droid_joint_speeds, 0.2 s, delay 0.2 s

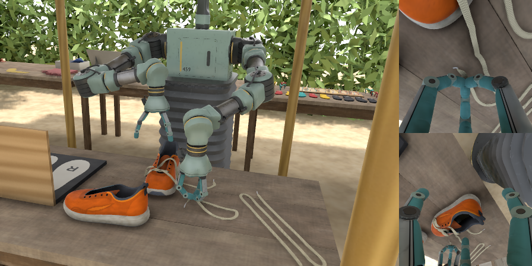R joints 65 29 -76 132 116 -127 29, 357 -83 128, 5 7 -100, -39 92 4, 142, tips 0 -82 146, 71 41 146, -71 41 147. L joints 78 15 -100 55 112 -86 54, 613 127 26, 0 0 -100, -97 23 0, 0, tips 0 7 134, 6 -4 135, -6 -4 133. Torso joints 398. Base. Camera 1478 314 535, -93 -19 -32, -22 97 5

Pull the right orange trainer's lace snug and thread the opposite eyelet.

[0.00, 0.00, 0.00, -0.01, 0.00, 0.00, -0.01, 0.00, 0.000, 0.000, 0.000, 0.000, 0.000, 0.000, 0.000, 0.000, 0.000, 0.31, 0.03, -0.19, 0.75, 0.10, -0.04, 1.28, 1.00, 0.000, 0.000, 0.000, 0.000, 0.000, 0.000, 0.000, 0.000, 0.000, 0.000, 0.000, 0.000, 0.00]
